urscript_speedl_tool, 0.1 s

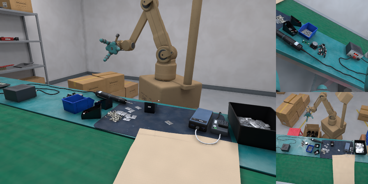R -210 83 1183, -25 12 -96, -96 9 26, 133, tips 0 -80 120, 70 40 120, -70 40 120. Camera 342, 1 32 95, 100 -2 0

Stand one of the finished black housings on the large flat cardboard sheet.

speedl(in_tool([-0.019, -0.075, 0.073, -0.06, -0.29, 0.41]), a=5)
rq_move(0)
set_thumb([0.000, 0.020, 0.000])
set_index([-0.010, -0.010, 0.000])
set_middle([0.010, -0.010, 0.000])
